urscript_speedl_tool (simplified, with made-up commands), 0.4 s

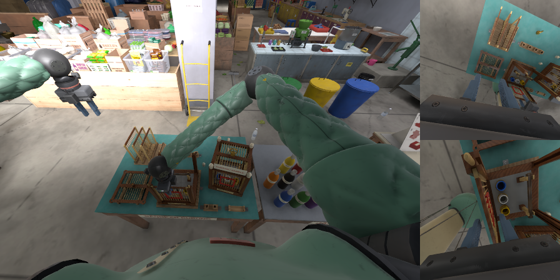R -197 697 280, -1 100 -1, 4 1 100, 40. L -533 402 507, 0 100 -1, 100 0 9, 40. Base. Head -7 49. Camera 1680, 0 76 65, 100 -1 0

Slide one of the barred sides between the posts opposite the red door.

right: speedl(in_tool([-0.018, 0.016, -0.133, 0.00, 0.00, 0.00]), a=5)
right: rq_move(161)
left: speedl(in_tool([0.117, 0.081, 0.213, -0.01, 0.01, 0.11]), a=5)
left: rq_move(177)
set_base([0.000, 0.000, 0.000])
set_head([0.00, 0.00])
